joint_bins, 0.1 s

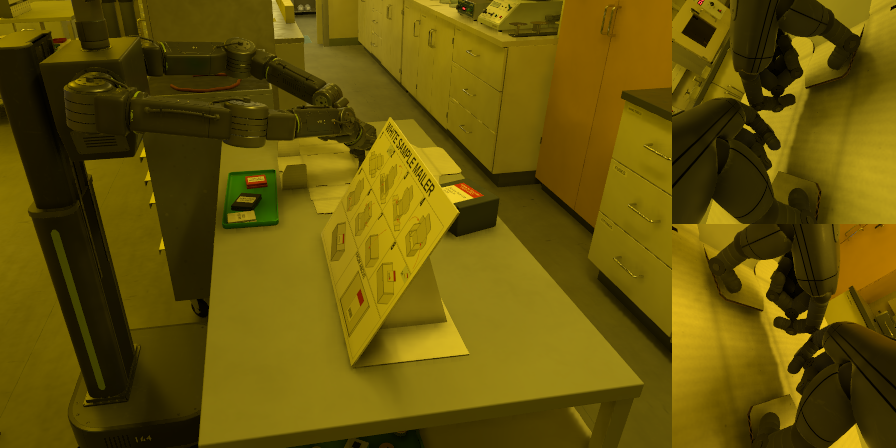R joints 81 8 -99 50 72 -32 10, 708 11 13, 22 -5 -97, 74 66 14, 26, tips 15 12 90, 13 65 91, 5 37 62, -8 34 56, -17 33 50. L joints 87 22 -110 59 90 -24 -4, 709 93 13, 22 3 -97, -73 67 -14, 26, tips 16 -12 90, 13 -65 91, 5 -37 62, -8 -34 55, -18 -32 50. Torso joints 696. Base. Camera 404 -1365 621, 12 86 -49, 99 -15 -2

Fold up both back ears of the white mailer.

133 138 130 142 132 127 118 84 128 128 128 128 128 128 128 128 128 128 128 128 128 128 128 131 137 133 138 133 127 112 81 128 128 128 128 128 128 128 128 128 128 128 128 128 128 128 128 128 128 128
